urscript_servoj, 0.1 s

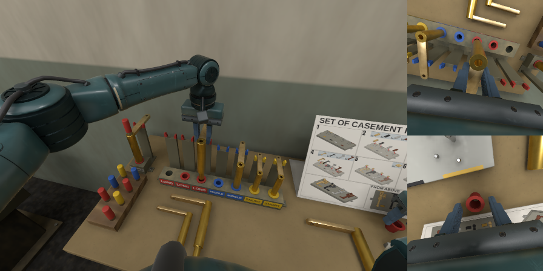R joints 130 114 -139 86 75 -78 3, 238 -635 45, -1 0 -100, 38 92 0, 52. L joints 95 -5 -92 58 96 -91 40, 508 -77 228, -1 0 -100, 39 92 0, 24. Torso joints 482. Base. Camera 114 -14 571, 76 -12 -64, -16 -99 0
servoj([2.2602, 1.9940, -2.4202, 1.5025, 1.3138, -1.3609, 0.0477]) # right
rq_move(135) # right
servoj([1.6560, -0.0881, -1.6100, 1.0149, 1.6770, -1.5828, 0.7046]) # left
rq_move(200) # left
set_torso([0.482])
set_base([0.000, 0.000, 0.0000])

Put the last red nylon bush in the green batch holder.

servoj([2.2650, 1.9901, -2.4400, 1.4923, 1.3178, -1.3446, 0.0454]) # right
rq_move(228) # right
servoj([1.6496, -0.0873, -1.6111, 1.0211, 1.6715, -1.5793, 0.7095]) # left
rq_move(254) # left
set_base([0.000, 0.000, 0.0001])
